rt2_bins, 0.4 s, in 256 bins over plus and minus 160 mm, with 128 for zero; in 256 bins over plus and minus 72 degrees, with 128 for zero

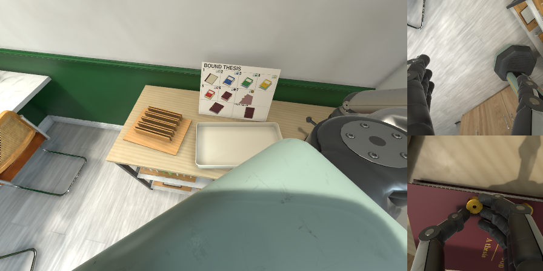R 154 -725 832, 1 0 -100, 14 -99 0, 13, tips 0 -16 145, 23 14 147, 0 15 147, -23 10 146. L 389 578 1132, 0 0 -100, 0 -100 0, 126, tips 0 76 145, 23 -74 147, 0 -74 147, -23 -74 147. Base. Head -32 58. Camera 111 -38 1552, 45 -27 -85, -52 -85 0

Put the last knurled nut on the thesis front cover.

0 128 129 128 128 128 114 255 128 126 128 128 129 128 128 128 128 128 129 128 128 128 128 128 128 128 0 128 128 128 128 128 128 128 128 128 128 128 128 128 128 128 128 128
